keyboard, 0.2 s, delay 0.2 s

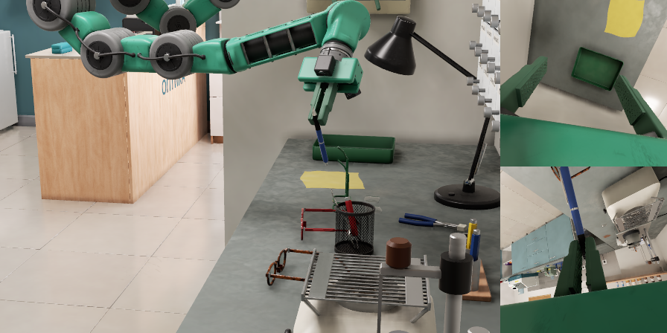R 121 313 1431, -29 74 -61, 89 -4 -46, 8. L 311 167 2295, 22 92 -31, -96 27 13, 104. Camera 608, 0 27 96, 100 1 0

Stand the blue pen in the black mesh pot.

R> d20 f7 w15 k4 q7 j1 x8
